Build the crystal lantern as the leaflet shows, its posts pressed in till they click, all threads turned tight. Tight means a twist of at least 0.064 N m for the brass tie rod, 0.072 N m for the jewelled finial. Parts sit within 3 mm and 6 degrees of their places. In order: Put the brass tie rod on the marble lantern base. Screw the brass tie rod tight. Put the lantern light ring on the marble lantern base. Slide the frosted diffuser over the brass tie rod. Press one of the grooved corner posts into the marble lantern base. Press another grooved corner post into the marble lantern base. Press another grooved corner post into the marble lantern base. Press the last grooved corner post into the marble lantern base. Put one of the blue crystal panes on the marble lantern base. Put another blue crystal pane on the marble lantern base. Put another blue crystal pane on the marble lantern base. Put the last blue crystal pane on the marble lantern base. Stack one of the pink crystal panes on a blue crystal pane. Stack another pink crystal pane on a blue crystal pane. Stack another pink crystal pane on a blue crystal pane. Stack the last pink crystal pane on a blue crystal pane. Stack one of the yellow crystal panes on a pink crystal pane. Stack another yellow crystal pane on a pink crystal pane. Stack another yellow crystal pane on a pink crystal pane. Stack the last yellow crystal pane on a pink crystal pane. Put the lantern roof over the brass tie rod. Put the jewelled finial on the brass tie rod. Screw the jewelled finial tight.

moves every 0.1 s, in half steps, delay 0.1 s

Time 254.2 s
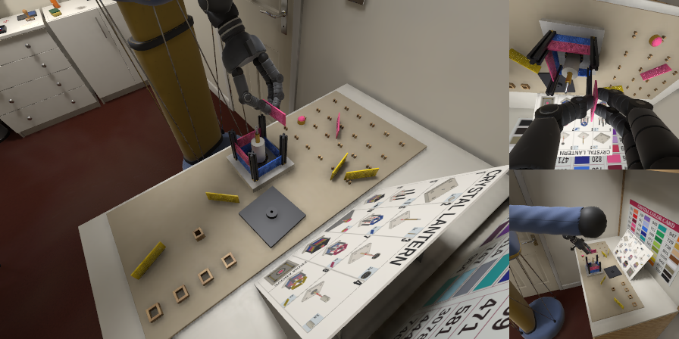C552 R503601380540580456579494561000t500490676i515510678m485510678e413487335

R497518503497502501500
R499510504
hold
R500498504
hold
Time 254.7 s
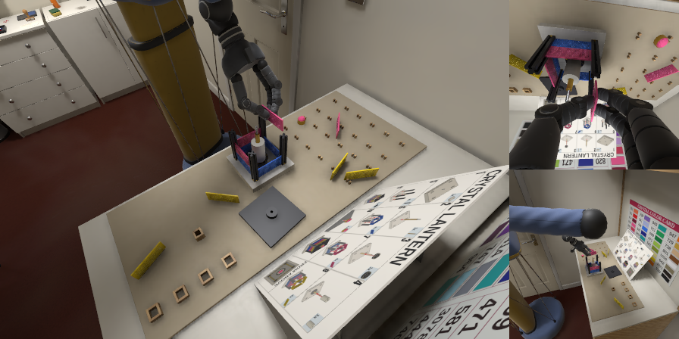C552 R502605379539580455580495560000t500490676i515510678m485510678e416490335

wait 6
R500496506
hold
hold
hold
R498500506
R498502506
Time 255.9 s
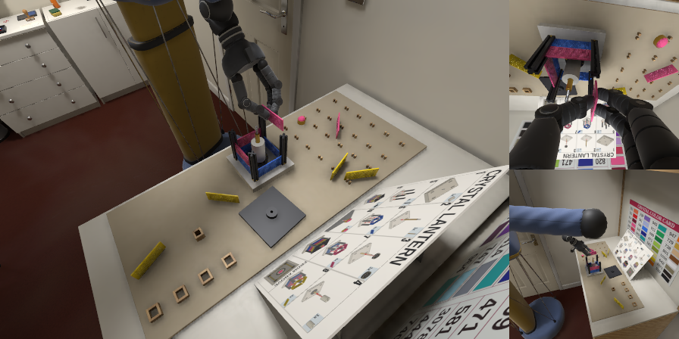C552 R502605380539580455580495560000t500490676i515510678m485510678e416490335

R499504504
R499504504
R499504504
R498502506
R497500507
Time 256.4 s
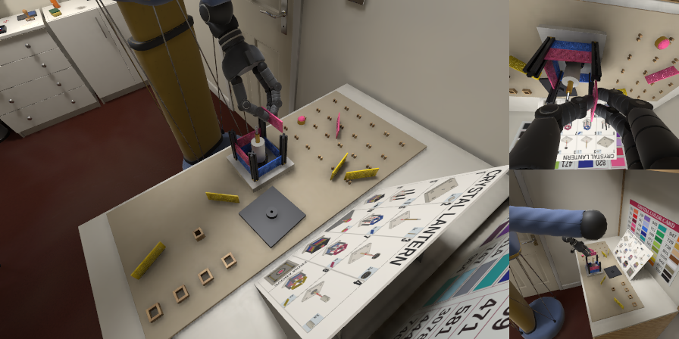C552 R502607380539580455580495560000t500490676i515510678m485510678e415491335

R496500509
R499500508504500501500
R500500506507500505500
R500500504507500505500
R500500504507500505500
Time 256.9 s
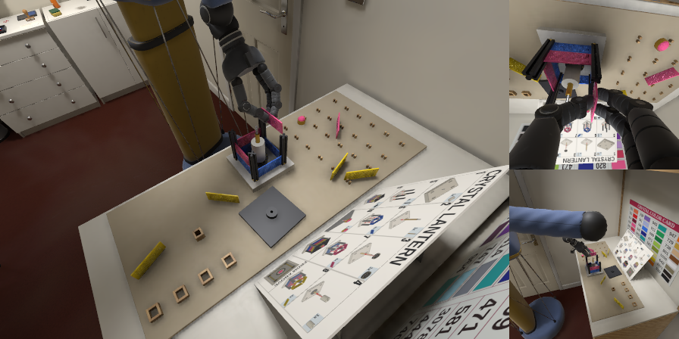C552 R502608380538581456580495560000t500490676i515510678m485510678e414492335

R499500504506500502500e470496494
R499500504
hold
hold
hold
